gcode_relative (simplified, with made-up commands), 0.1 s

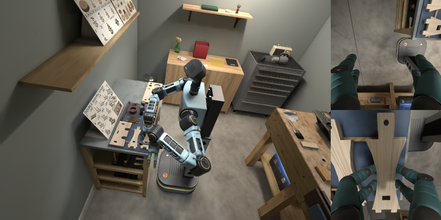R 342 144 49, 0 1 -100, -100 3 0, 31, tips 19 -23 130, 19 24 130, -19 25 130, -19 -24 130. L 263 421 218, 0 0 -100, 0 -100 0, 112, tips 19 66 131, 19 -66 131, -19 -66 131, -19 66 131. Base. Camera 226 1024 1155, 1 -74 -67, -99 -10 11

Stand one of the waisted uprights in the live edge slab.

T1 G91 G1 X0.1 Y0.6 Z0.6 A0.0 B0.0 C0.0 S16.4
T1 M100 (thumb) -0.1 -1.0 0.1
T1 M100 (index) 0.0 0.9 0.0
T1 M100 (middle) 0.0 1.5 1.7
